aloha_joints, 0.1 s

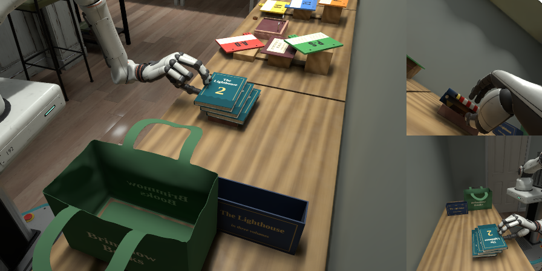R joints -68 66 99 115 -118 26, 528 423 74, 87 -14 -47, 46 -8 88, 37, tips 21 37 177, 34 96 178, 9 96 178, -14 57 94, -30 56 84. Torso joints 572. Base. Camera 728 -477 631, -16 75 -65, 98 21 0
[-1.189, 1.154, 1.731, 2.014, -2.054, 0.449, 0.27, 0.021, 0.037, 0.177, 0.034, 0.096, 0.178, 0.009, 0.096, 0.178, -0.014, 0.057, 0.094, -0.030, 0.056, 0.084, 0.572, 0.000, 0.000, 0.000]

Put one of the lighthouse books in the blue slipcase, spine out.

[-1.159, 1.155, 1.722, 1.973, -2.036, 0.435, 0.25, 0.021, 0.040, 0.177, 0.034, 0.093, 0.178, 0.009, 0.093, 0.178, -0.014, 0.057, 0.094, -0.030, 0.056, 0.084, 0.572, 0.000, 0.000, 0.000]
